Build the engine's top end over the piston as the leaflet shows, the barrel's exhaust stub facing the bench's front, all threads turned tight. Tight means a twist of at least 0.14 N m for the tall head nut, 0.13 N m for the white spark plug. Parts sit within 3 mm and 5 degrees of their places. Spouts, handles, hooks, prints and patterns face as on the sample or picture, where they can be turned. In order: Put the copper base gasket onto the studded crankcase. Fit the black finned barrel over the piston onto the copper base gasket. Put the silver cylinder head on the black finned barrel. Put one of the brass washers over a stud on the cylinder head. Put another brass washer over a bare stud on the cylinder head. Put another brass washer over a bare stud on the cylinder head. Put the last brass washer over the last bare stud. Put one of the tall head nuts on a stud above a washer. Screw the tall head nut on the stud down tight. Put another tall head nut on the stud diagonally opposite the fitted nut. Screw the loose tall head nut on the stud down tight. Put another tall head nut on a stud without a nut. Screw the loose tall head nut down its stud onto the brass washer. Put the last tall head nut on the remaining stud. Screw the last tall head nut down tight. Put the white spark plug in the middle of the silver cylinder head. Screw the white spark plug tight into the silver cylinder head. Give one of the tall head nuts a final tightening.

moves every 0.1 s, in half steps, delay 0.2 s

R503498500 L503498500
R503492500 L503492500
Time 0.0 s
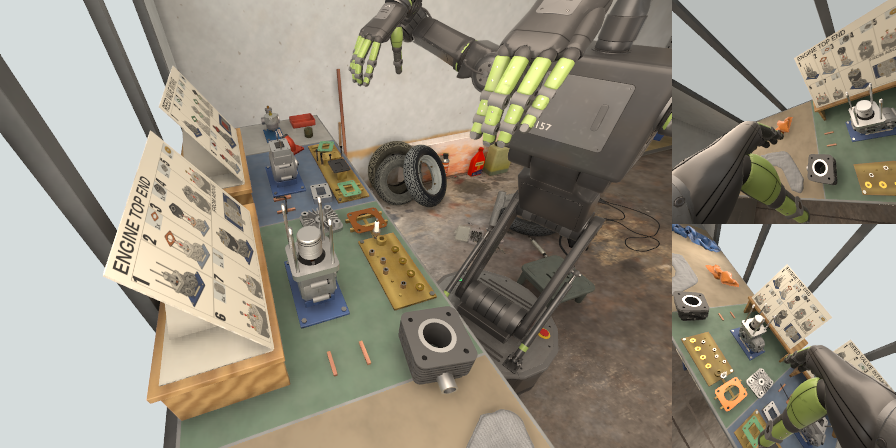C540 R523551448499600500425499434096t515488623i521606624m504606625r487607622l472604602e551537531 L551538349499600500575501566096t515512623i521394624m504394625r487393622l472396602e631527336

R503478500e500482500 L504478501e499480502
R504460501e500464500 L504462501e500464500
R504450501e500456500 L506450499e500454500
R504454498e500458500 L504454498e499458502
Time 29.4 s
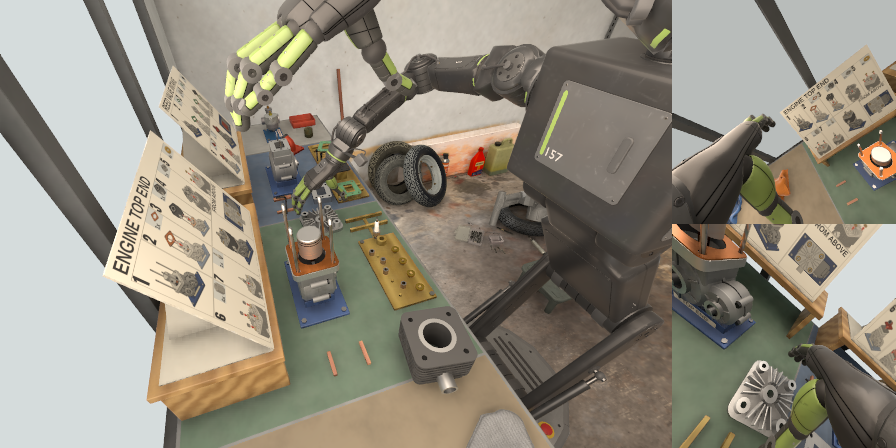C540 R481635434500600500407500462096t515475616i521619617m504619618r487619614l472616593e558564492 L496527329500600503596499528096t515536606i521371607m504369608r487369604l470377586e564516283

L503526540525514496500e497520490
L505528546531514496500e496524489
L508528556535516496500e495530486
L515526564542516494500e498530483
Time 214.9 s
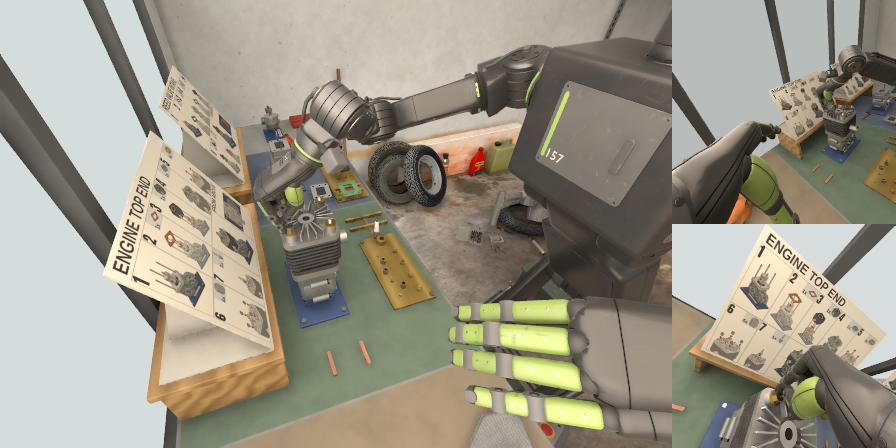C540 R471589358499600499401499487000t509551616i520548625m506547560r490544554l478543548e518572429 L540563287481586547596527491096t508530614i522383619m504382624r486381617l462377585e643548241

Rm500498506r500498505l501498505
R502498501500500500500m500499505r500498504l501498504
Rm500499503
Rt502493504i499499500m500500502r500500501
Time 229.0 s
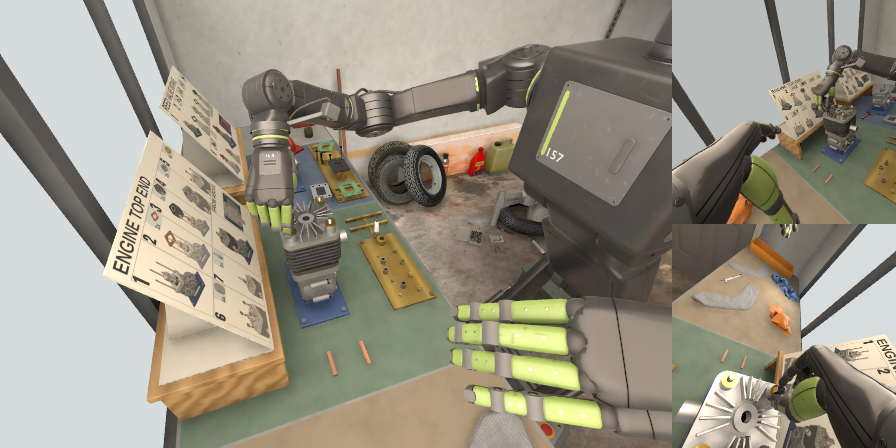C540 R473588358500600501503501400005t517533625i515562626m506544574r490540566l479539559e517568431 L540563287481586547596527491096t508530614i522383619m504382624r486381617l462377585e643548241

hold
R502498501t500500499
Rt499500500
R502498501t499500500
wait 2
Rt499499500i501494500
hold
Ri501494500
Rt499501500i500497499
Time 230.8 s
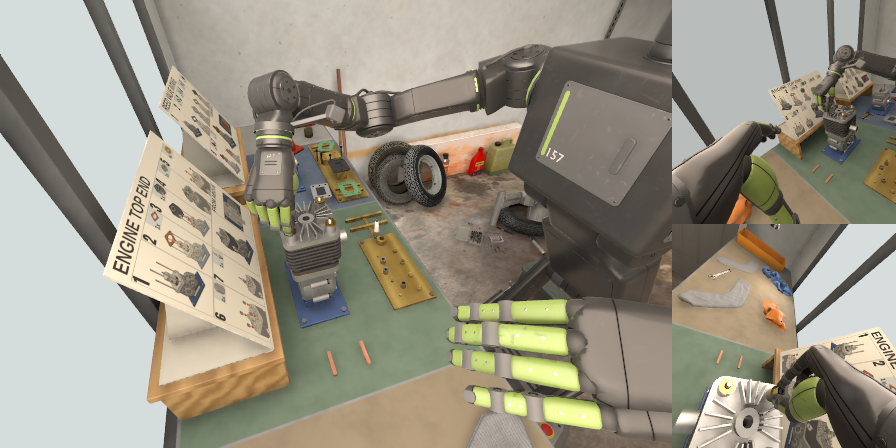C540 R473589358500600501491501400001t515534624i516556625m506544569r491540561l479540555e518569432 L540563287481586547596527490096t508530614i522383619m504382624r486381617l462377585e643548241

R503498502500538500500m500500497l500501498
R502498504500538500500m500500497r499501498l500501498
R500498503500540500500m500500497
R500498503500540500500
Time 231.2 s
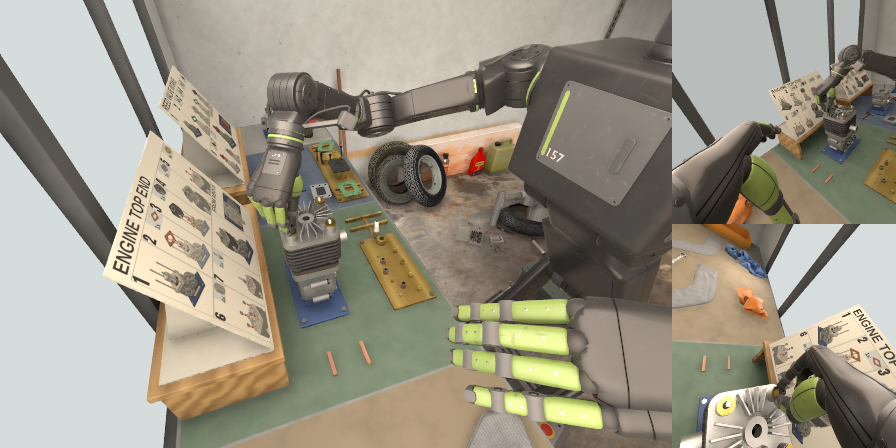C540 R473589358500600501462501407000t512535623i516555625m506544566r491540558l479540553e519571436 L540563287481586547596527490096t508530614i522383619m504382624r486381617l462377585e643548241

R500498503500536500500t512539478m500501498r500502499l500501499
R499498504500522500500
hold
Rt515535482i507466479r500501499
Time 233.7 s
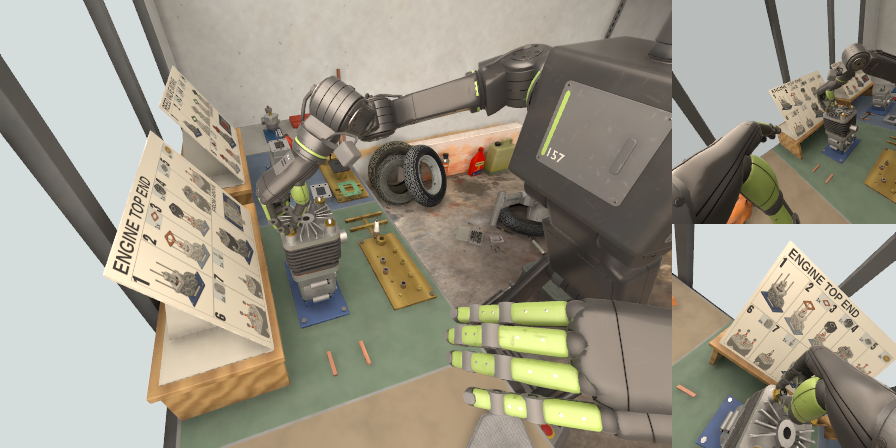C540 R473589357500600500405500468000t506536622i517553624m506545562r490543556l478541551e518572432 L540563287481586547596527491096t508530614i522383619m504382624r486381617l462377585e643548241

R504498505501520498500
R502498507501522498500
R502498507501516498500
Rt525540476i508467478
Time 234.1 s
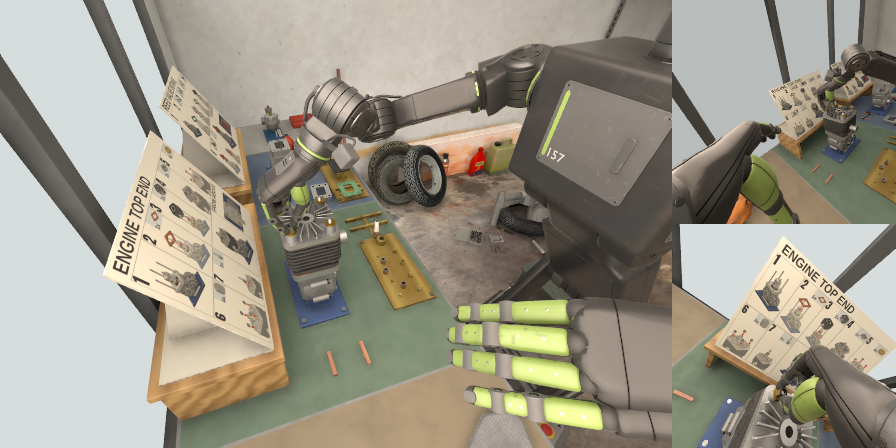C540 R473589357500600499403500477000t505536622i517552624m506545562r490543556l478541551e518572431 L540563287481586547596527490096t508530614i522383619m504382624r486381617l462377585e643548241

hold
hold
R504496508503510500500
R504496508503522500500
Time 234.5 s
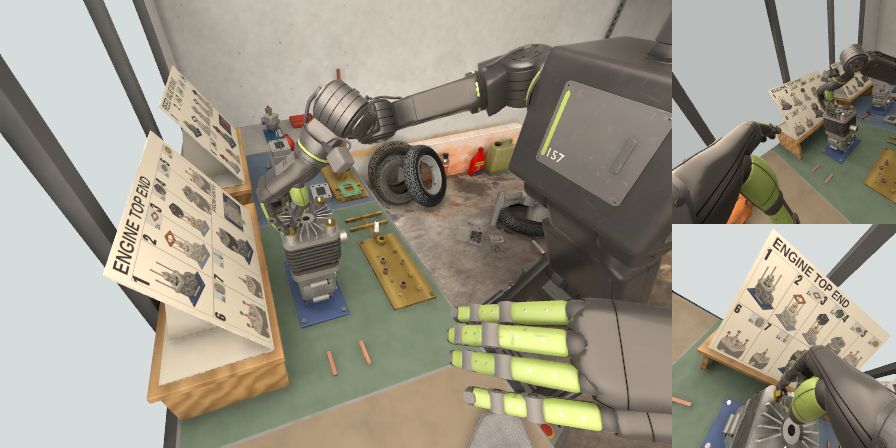C540 R473589357500600499401500483000t504537622i518552624m506545562r490543556l478541551e518572429 L540563287481586547596527490096t508530614i522383619m504382624r486381617l462377585e643548241

R504496508501530498500
R504496508501532498500
R504496508501522498500
hold
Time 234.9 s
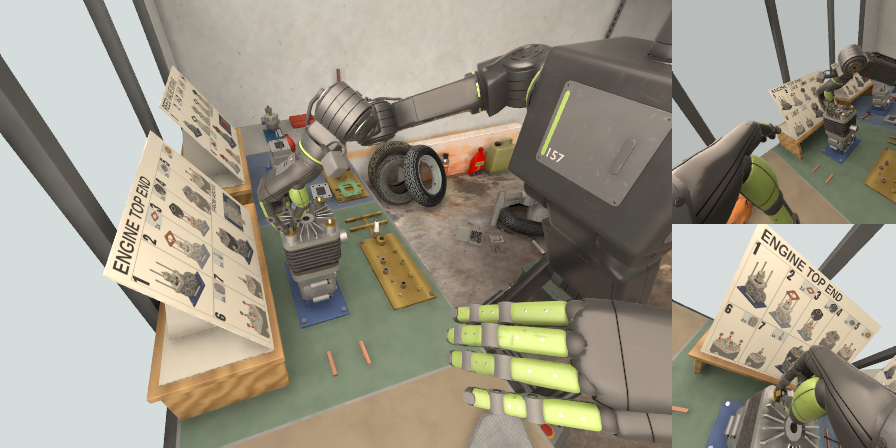C540 R473589357500600499400500497000t503537622i518551624m506545562r490543556l478541551e518572426 L540563287481586547596527491096t508530614i522383619m504382624r486381617l462377585e643548241

R505496506
hold
R502498504500500500500
hold
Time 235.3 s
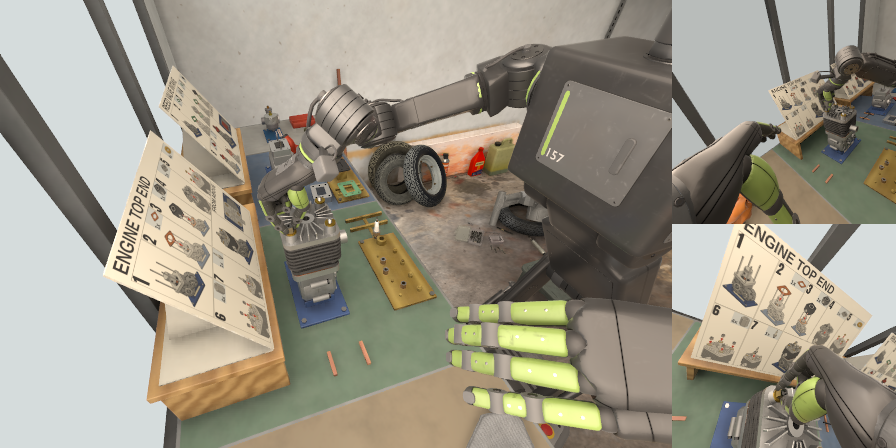C540 R473589357500600499400500506000t503537621i518551624m506545562r490543556l478541551e518572424 L540563287481586547596527490096t508530614i522383619m504382624r486381617l462377585e643548241

hold
hold
R500498503500500500500
hold
Ri507469480
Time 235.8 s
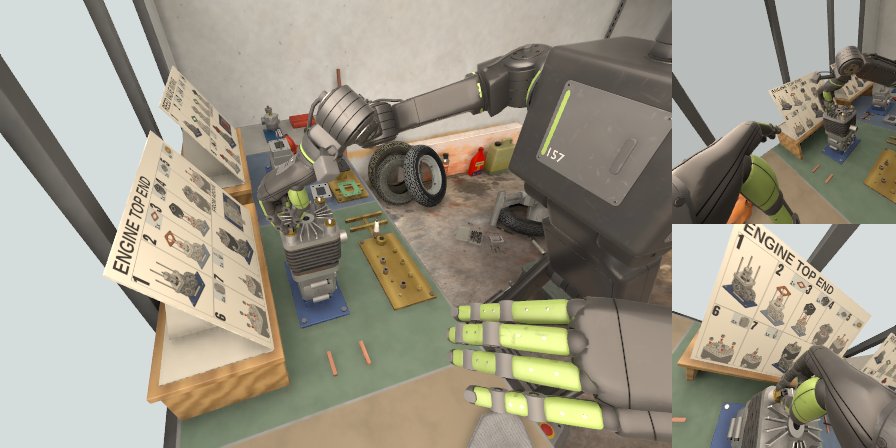C540 R473589357499600499400499506000t503537621i518551624m506545562r490543556l478541551e518572424 L540563287481586547596527491096t508530614i522383619m504382624r486381617l462377585e643548241

hold
Rt525539478i506470480
Rt514519493i502485492
Rt500499500i500501500
Rt500498500i499503500
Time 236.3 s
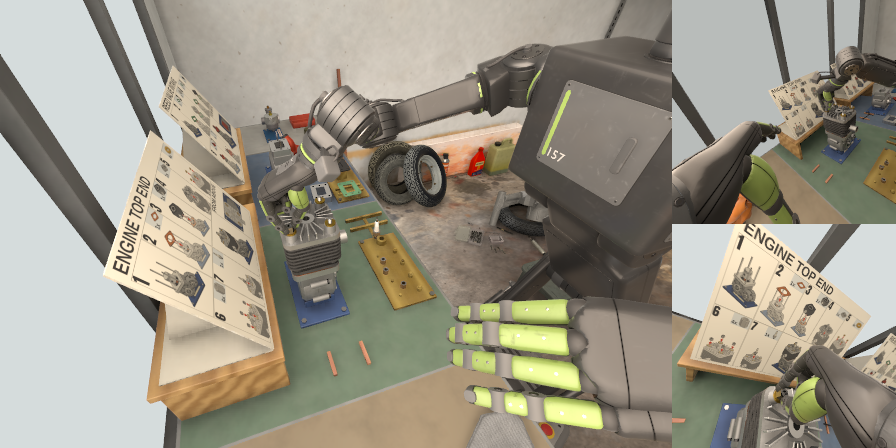C540 R473589357498600498400498506000t502537621i518550624m506545562r490543556l478541551e518572424 L540563287481586547596527490096t508530614i522383619m504382624r486381617l462377585e643548241

Rt500496500i498505500
Rt506493501i499510500m500499503r500498502l500499501
Rt512493502i498513501m500497505r500499503l500499503
Rt515494503i497511501m500499505r500498507l501497504
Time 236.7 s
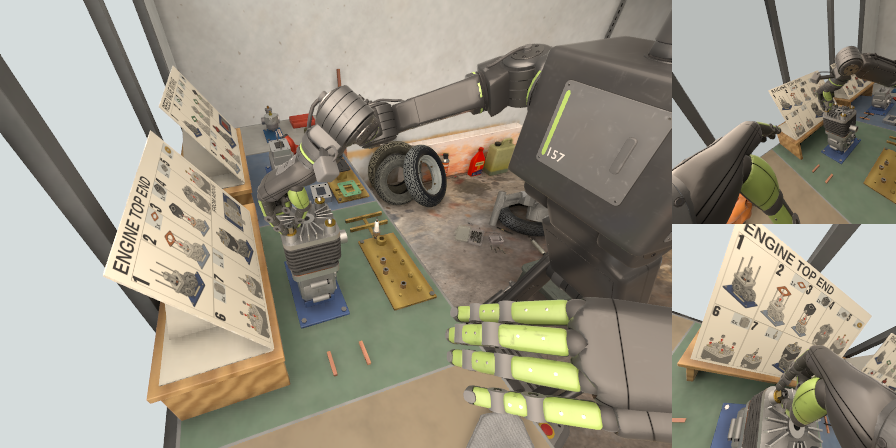C540 R473589357499600499400499506000t500534621i518553624m506545562r490543556l478541551e518572424 L540563287481586547596527491096t508530614i522383619m504382624r486381617l462377585e643548241

Rt510498502i498504501m500498505l501499505
R504496505502492497500t503501501m500500506
R508496513505478496500r500500502l500500502
R506496515504464498500t499502500m500501504r500500502l500500502
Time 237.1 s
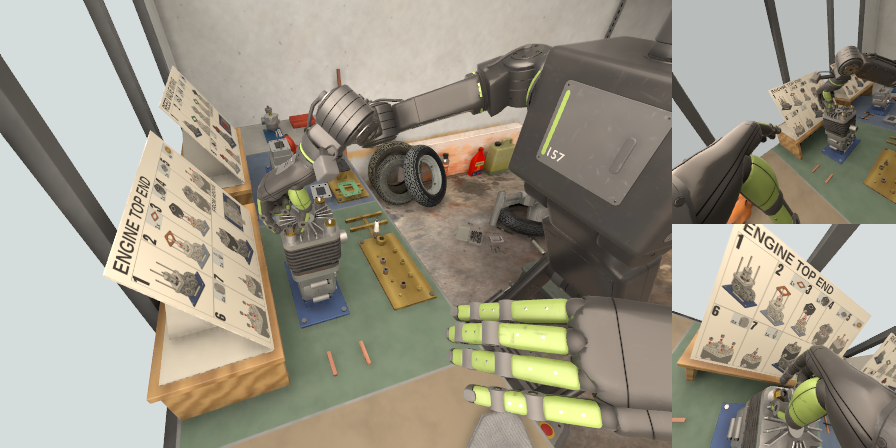C540 R473589357499600498400499506013t515526624i515566625m507543568r490540562l479539555e518572424 L540563287481586547596527490096t508530614i522383619m504382624r486381617l462377585e643548241

R506498509500454500500r500500502
R504496505498442499500r500500502l500500502
R503498502500430500500
R502498501500422500500
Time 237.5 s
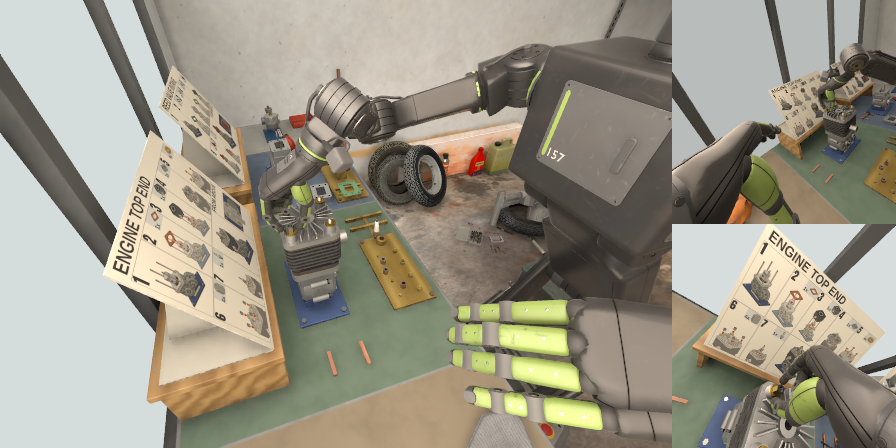C540 R474588359500600501402500482010t515529624i515565625m507543574r490540565l478539558e518572430 L540563287481586547596527491096t508530614i522383619m504382624r486381617l462377585e643548241

R500498503498420499500
R500498503498428499500
R502498504499440502500
R502496501499456502500
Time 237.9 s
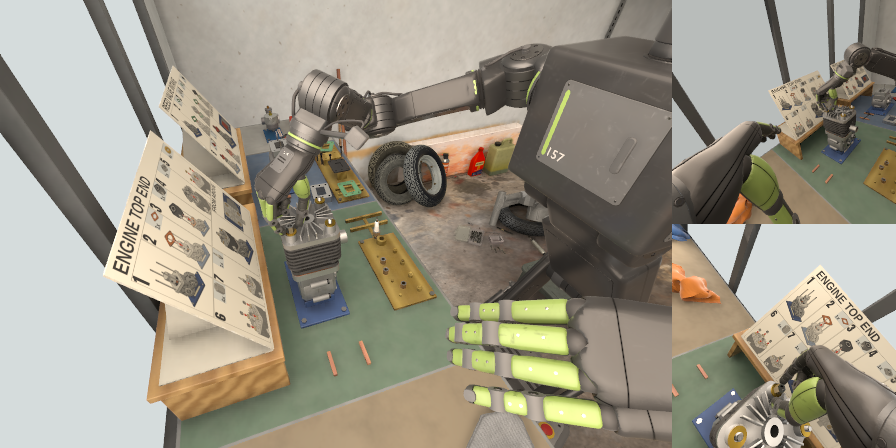C540 R474588359500600501431501428010t515529624i515565625m507543574r490540566l478539560e519572438 L540563287481586547596527491096t508530614i522383619m504382624r486381617l462377585e643548241

R500496503500474500500
R502498501500488500500
hold
hold
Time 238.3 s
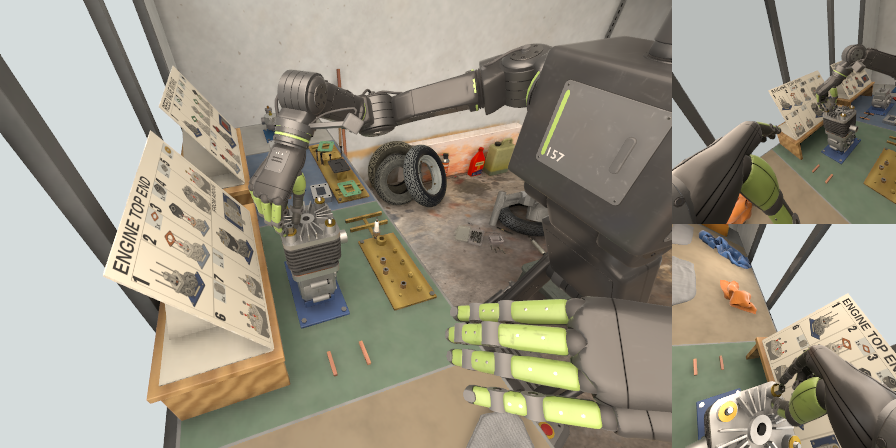C540 R474588359500600501453501412010t515529624i515565625m507543574r490540566l478539560e519571438 L540563287481586547596527491096t508530614i522383619m504382624r486381617l462377585e643548241

R502498504t500501500
Rt500505500i500496500
hold
Rt500504500i500496500
Rt500504500i500501500
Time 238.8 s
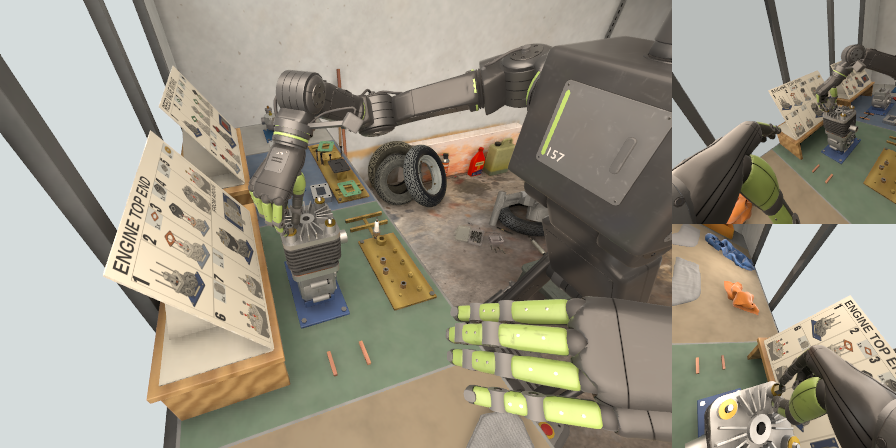C540 R474588359500600501454501411007t515531624i515563625m507543574r490540566l478539560e519571438 L540563287481586547596527490096t508530614i522383619m504382624r486381617l462377585e643548241

Rt500504500i500501500
Rt500504500
Rt500504500
Rt501509497i502490497
Rt503524489i505475490m500500497r500500498l501500498
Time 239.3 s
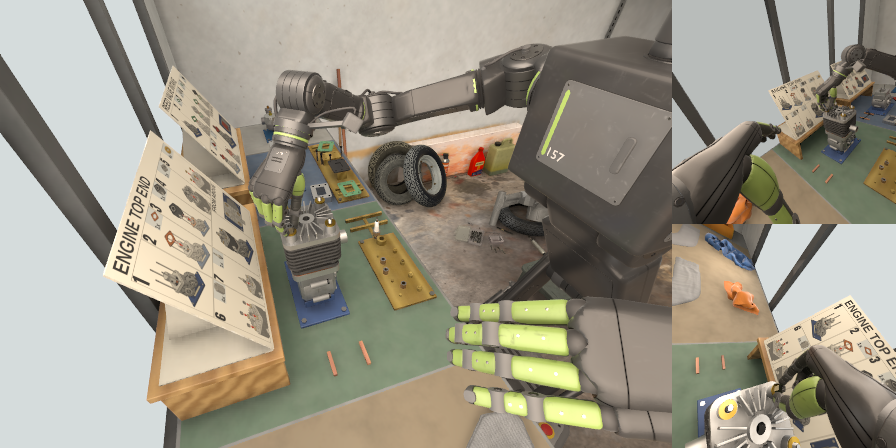C540 R474588359500600501454501411002t515537625i515564626m507543574r490540566l478539560e519571438 L540563287481586547596527490096t508530614i522383619m504382624r486381617l462377585e643548241

Rt505537479i507463480r500500497
R504498501500506500500t505539476i504460476m500500497l501501497
R500496503499516502500i500466478m500500497r500500497
R494496505499528502500t509538476i504466479m500500497r500500497l501500498
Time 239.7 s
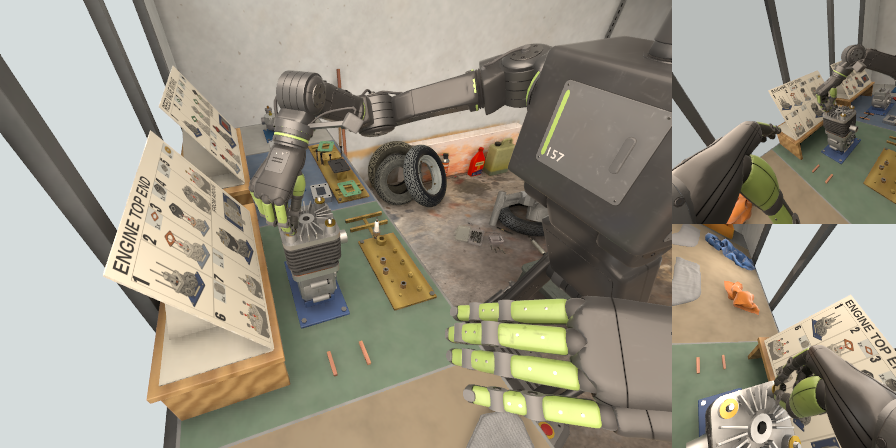C540 R474589359500600501454501411000t514540623i521558624m507543571r490540564l479539558e519572438 L540563287481586547596527490096t508530614i522383619m504382624r486381617l462377585e643548241

R491496506500536500500t512538476m500500497r500500497l500500498
R490496507500542500500m500500497r500500497l500500498e497492500
R491496508500542503500
R490496510500542503500t511537478i505466479m500500497r500501497l500501498
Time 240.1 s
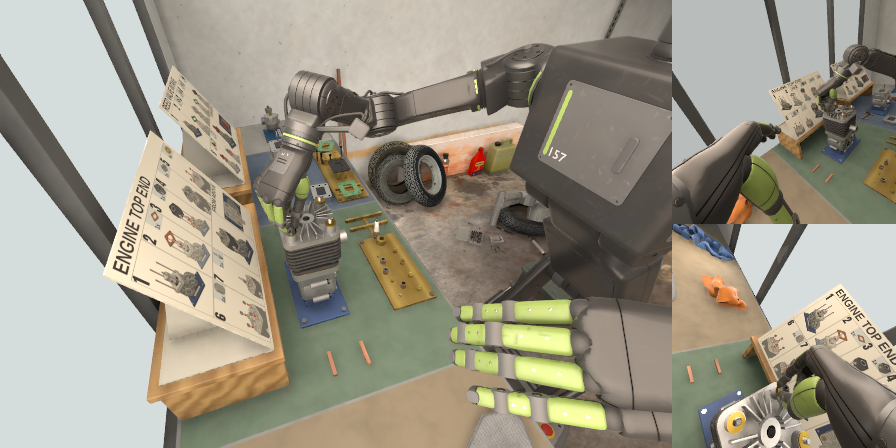C540 R475589358501600501437501423000t510540623i518557624m507543568r490540560l479540555e520572438 L541563287481586547596527491096t508530614i522383619m504382624r486381617l462377585e643548241

R490496510502544501500
R489496512502544501500
R488494513503542502500i505470480m500501498r499501499l500501498
R488494516503532502500
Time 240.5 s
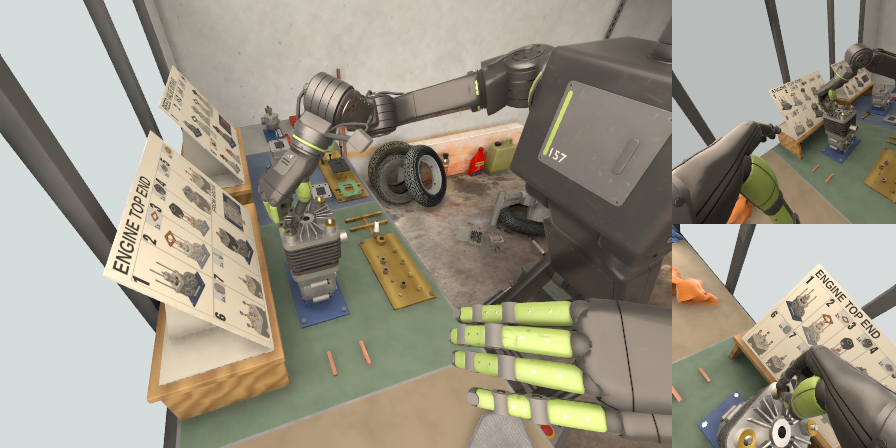C540 R475589357501600500417501445000t505541622i519551622m507543565r491541557l479541553e519572437 L541563287481586547596527491096t508530614i522383619m504382624r486381617l462377585e643548241

R490492507499516502500t514536479i503489493m500501499r499501499
Rt511532481i501495499r500502499
Rt511527484i501495498
Rt506487508i496520512m500498512r500498510l501497509
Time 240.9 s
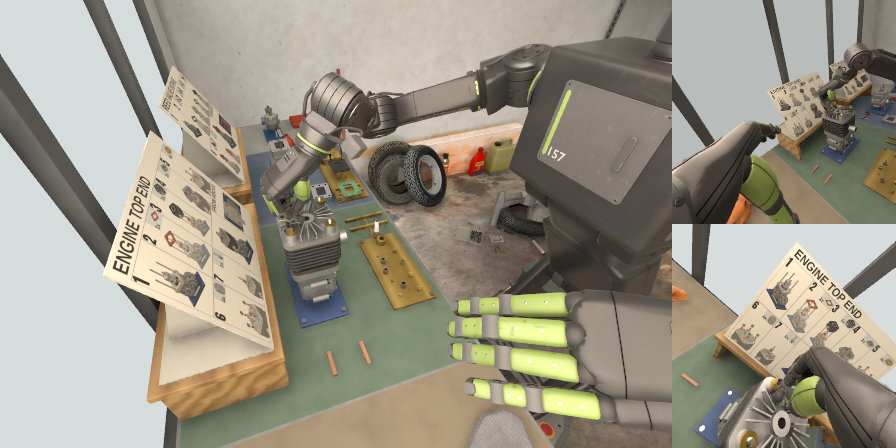C540 R474588360501600500408501461000t509555617i521533612m507545563r490542556l478542551e519572435 L540563288481586547596527490096t508530614i522383619m504382624r486381617l462377585e642548241

Rt505484509i496519512
hold
Rt506490505i497515508
Rt509510496i501496497m500500499r500500498l500501498
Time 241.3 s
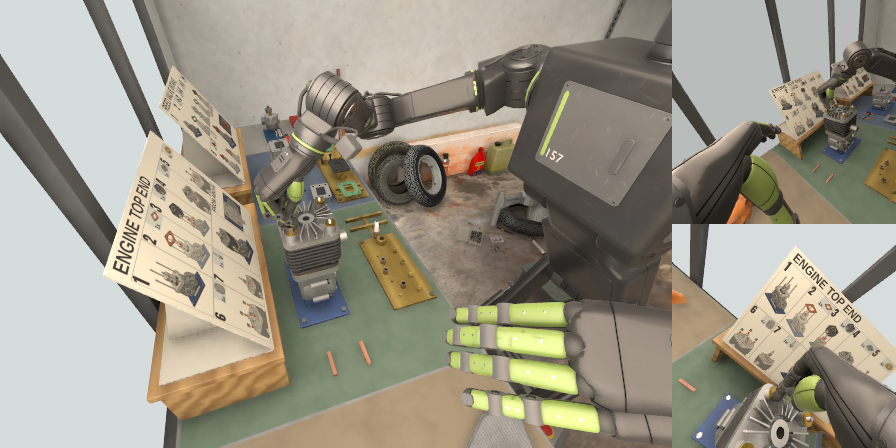C540 R473587358500600500408500461000t508554619i520535618m507544571r490540565l479539559e518571434 L540563287481586547596527491096t507530614i522383619m504382624r486381617l462377585e643548241

Rt511526485i505480485m500500497r500500497l501500497
Rt512531480i506475480m500500497r500500497l501500497
Ri505480484m500500497r500500497l501500497
Rt512526484i504485488m500500497r500500497
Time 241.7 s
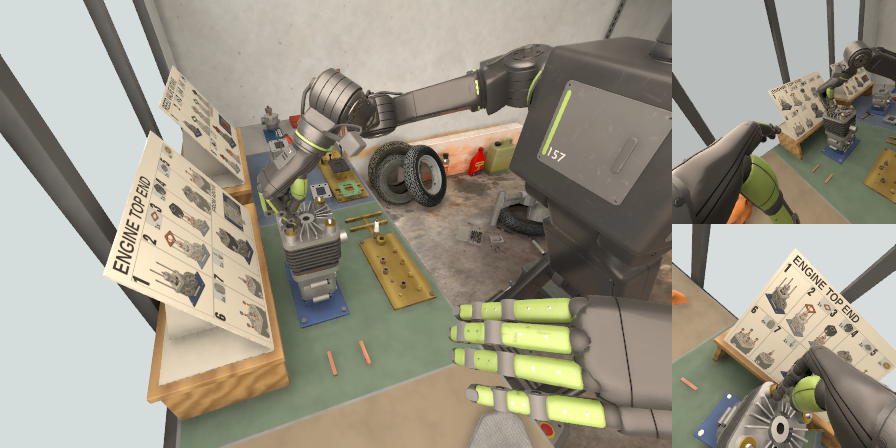C540 R474587359500600501408500461000t508555618i520533617m506545572r490540563l479539557e518571434 L541563287481586547596527491096t508530614i522383619m504382624r486381617l462377585e643548241

Ri503487489m500500497r500500497l500500498
Rt512524485m500500497r500501497l500500498
R503496502t511521487i502489491m500500498
Rt508504497i499503501m500498500r500500501l500500501
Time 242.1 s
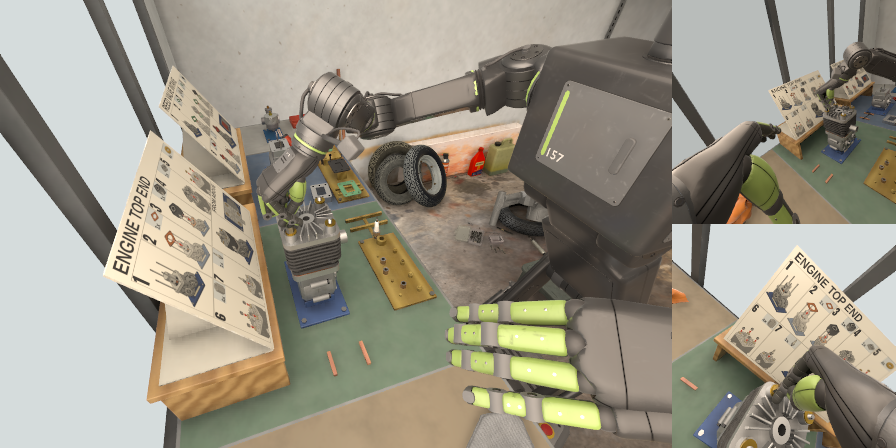C540 R474588359501600501408501461000t508559616i521530614m506548570r490540560l479539554e519571434 L540563287481586547596527490096t508530614i522383619m504382624r486381617l462377585e643548241

Rt503480506i497525510m500496503r500498503
R500498503t501469508i497531511m500497502r500499506l500501504
Rt500467508i497531509m500498500r500500505l500500504
Rt502468508i496534509m500497502
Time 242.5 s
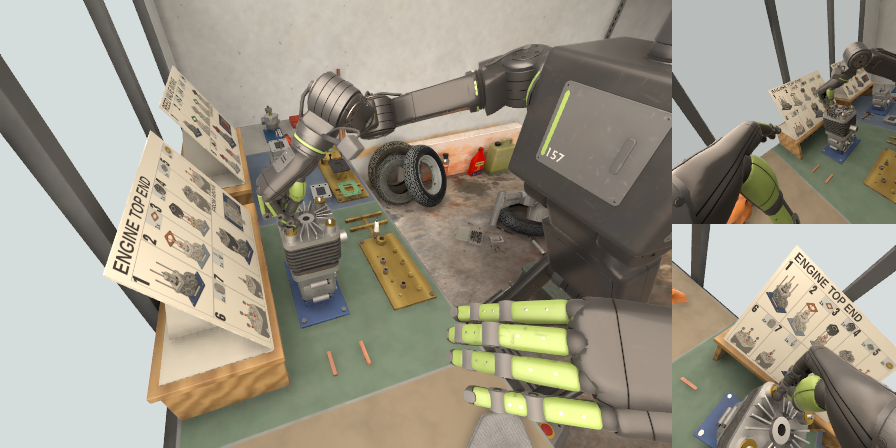C540 R473587358500600500408500461000t509555616i520538617m506546573r490539562l479539556e518571434 L540563287481586547596527491096t508530614i522383619m504382624r486381617l462377585e643548241

Ri495534508l500500502
Rt505496501i495534507r500500501
Rt504503500i494532505
Ri493534505
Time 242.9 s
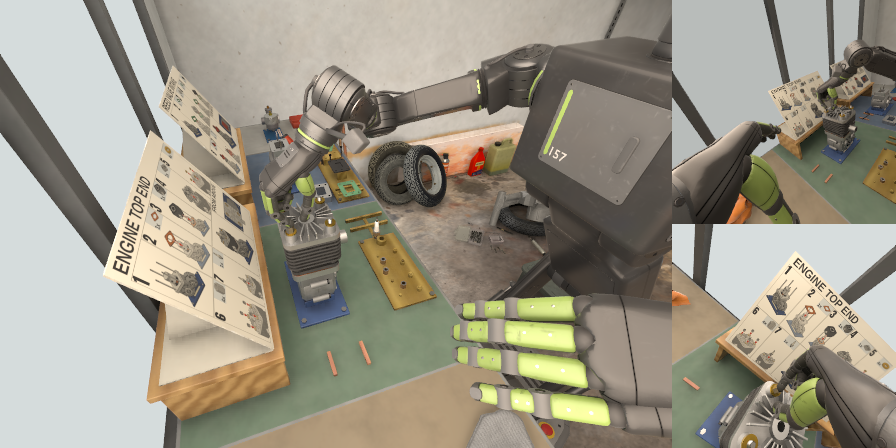C540 R475586359500600500408500461009t511524624i518552621m506544574r490540565l478539559e518571434 L541563287480586547596527491096t508530614i522383619m504382624r486381617l462377585e643548241

R488514503500496500500t501503500i492537505
R488514503500484500500i492539505
R494512501500468500500i498505501
R500498503499454502500i502482500
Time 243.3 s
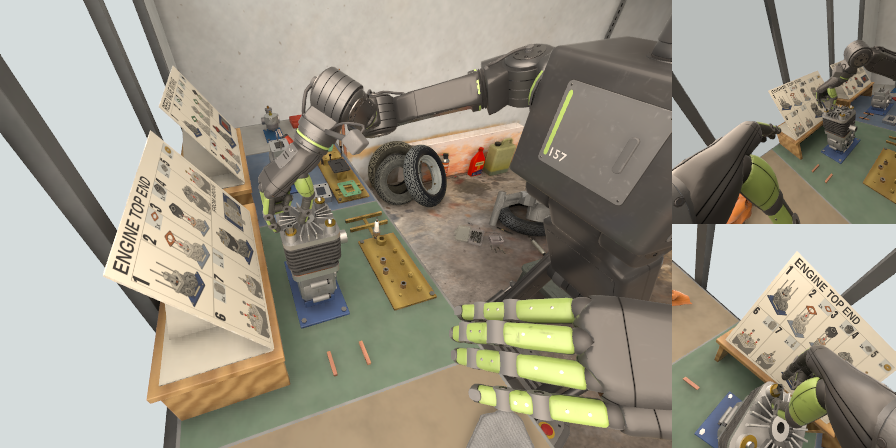C540 R474587359500600501409500458020t514528624i512583627m506543575r490540566l478539559e518571434 L541563287481586547596527491096t508530614i522383619m504382624r486381617l462377585e643548241

R506494505499440502500i503478499
R506494505500422500500
R503496502498426499500i501494499
R499498502497458500500
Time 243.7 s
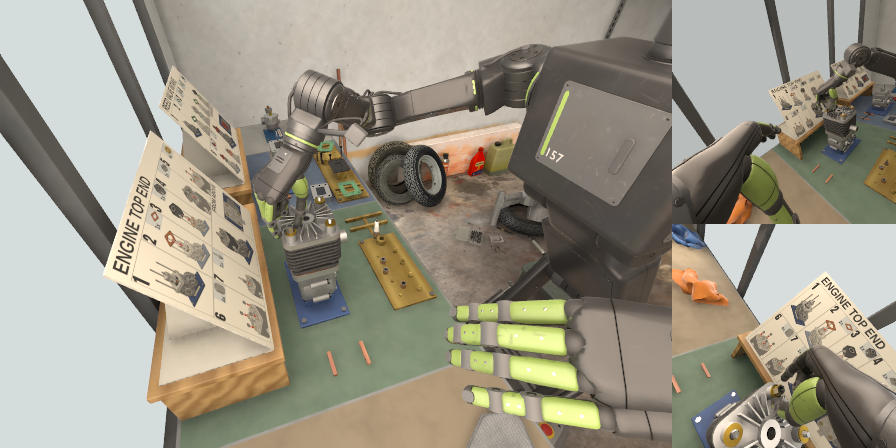C540 R474588358500600501432500426013t514528624i514569626m506543574r490540566l478539559e519572438 L540563287481586547596527490096t508530614i522383619m504382624r486381617l462377585e643548241

R499500502 L499500502
Ri500499500
hold
hold
